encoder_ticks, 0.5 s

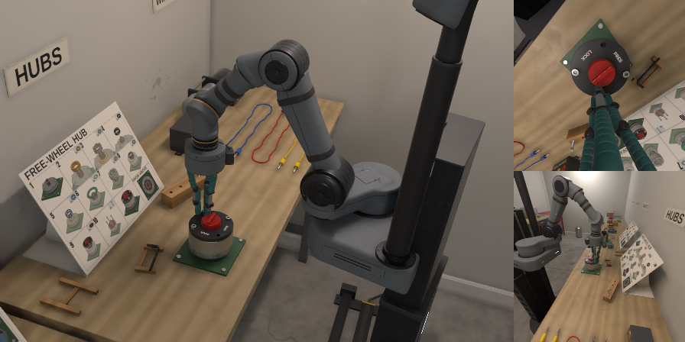R joints -63 56 20 118 -13 49 163, 444 175 108, 0 0 -100, -20 98 0, 16. Torso joints 778. Base. Camera -206 1168 1013, 38 -75 -55, -87 -49 7
1336,2685,2277,3390,1899,2603,3900,16,778,0,0,2048

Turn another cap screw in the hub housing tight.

1396,2608,2232,3408,1892,2635,3489,16,778,0,0,2048
